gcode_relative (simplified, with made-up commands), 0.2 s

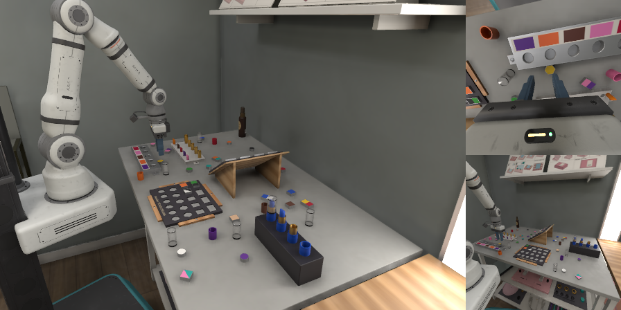R 413 4 65, 0 -1 -100, 38 92 -1, 36. Base. Camera -196 -1058 567, 63 66 -40, 72 -69 1

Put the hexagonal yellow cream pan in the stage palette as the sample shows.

G91 G1 X2.2 Y10.0 Z-12.6 A0.5 B0.2 C3.6 S36.3
